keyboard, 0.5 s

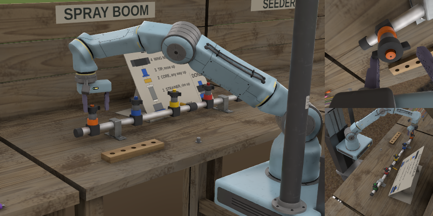R -237 432 1538, 1 100 2, 94 -2 35, 58. Base. Camera 1375, 0 27 96, 100 -1 0

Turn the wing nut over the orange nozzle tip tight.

> d4 f1 w40
